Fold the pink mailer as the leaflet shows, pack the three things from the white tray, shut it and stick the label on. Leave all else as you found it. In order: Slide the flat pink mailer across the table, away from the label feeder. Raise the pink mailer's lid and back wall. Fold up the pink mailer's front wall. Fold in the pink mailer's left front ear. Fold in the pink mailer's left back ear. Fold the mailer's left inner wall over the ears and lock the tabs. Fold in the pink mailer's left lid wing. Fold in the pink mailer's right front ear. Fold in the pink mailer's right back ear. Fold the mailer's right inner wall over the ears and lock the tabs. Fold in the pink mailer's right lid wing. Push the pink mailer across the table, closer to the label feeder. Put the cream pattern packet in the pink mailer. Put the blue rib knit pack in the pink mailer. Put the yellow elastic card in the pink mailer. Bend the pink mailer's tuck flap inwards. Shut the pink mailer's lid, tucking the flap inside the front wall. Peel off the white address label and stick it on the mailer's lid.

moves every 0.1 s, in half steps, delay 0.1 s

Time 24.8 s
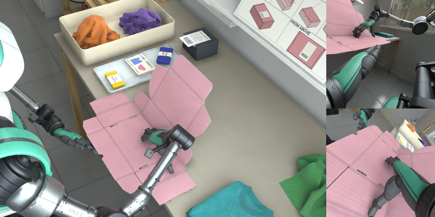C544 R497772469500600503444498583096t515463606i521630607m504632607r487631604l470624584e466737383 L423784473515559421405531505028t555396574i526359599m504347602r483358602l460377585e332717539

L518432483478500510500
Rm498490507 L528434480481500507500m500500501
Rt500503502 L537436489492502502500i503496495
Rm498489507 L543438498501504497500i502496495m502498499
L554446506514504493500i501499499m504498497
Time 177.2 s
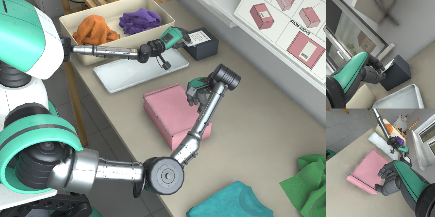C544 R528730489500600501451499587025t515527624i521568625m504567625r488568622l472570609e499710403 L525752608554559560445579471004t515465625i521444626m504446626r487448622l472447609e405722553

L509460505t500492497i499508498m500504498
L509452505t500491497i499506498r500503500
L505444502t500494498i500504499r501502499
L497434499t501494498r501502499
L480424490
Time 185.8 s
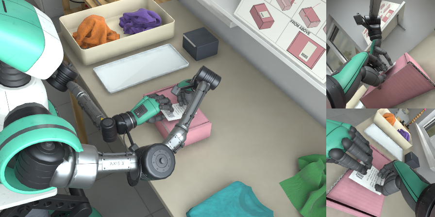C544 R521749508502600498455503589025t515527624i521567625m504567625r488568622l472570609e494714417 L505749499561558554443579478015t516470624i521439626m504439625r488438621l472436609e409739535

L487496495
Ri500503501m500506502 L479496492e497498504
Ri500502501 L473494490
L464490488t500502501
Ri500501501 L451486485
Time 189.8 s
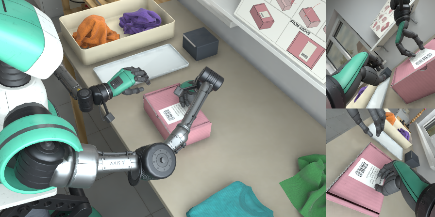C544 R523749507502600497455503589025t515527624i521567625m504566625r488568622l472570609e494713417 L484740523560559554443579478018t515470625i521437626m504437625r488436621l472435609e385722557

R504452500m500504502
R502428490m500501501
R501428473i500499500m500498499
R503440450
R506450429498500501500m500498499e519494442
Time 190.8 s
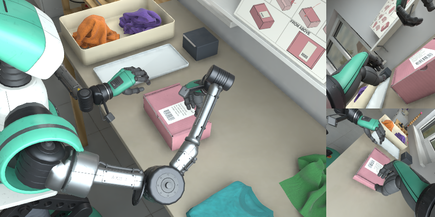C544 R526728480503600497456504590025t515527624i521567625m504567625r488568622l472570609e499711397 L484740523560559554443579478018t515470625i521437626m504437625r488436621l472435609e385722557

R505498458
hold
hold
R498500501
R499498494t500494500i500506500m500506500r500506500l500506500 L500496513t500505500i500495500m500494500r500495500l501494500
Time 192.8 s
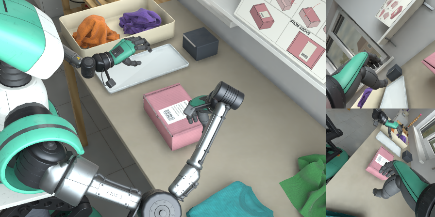C544 R527723459502600496456504589055t515512624i521582625m504582625r488582622l472584609e498711379 L483733558560559554443579477050t515486625i521421626m504420625r488420621l472419609e367698564

hold
L499500498
hold
hold
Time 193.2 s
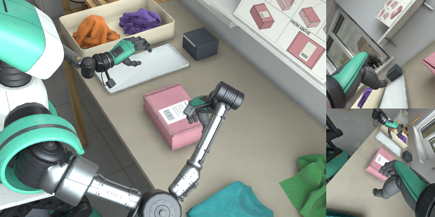C544 R527723459502600496456504589055t515512624i521582625m504582625r488582622l472584609e498711379 L483733558560559554443579477050t515486625i521421626m504420625r488420621l472419609e367698564

hold
hold
hold
hold
hold
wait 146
done
